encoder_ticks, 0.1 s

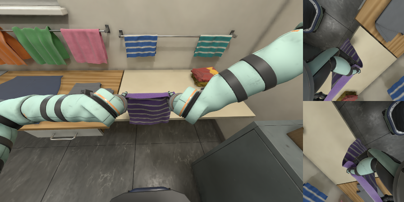R joints 141 53 -124 135 66 -65 -42, 517 -102 958, 98 14 -15, -14 -2 -99, 0, tips 13 33 105, 18 44 106, 4 41 106. L joints 83 51 -60 133 83 -118 -56, 518 87 959, 98 -14 -14, 14 -2 99, 0, tips 12 -31 105, 19 -42 105, 7 -40 106. Torso joints 160. Base. Head -3 34. Camera 205 -4 1270, 67 -4 -75, -5 -100 1
3648,2652,635,3581,2803,1305,1569,0,13,33,105,18,44,106,4,41,106,2997,2632,1370,3564,2990,704,1415,0,12,-31,105,19,-42,105,7,-40,106,160,0,0,2048,2015,2440

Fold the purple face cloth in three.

3628,2642,632,3532,2810,1344,1517,0,15,56,96,16,28,99,4,33,102,2973,2619,1389,3514,2982,731,1352,0,15,-54,96,16,-27,98,4,-33,102,160,0,0,2048,2015,2440
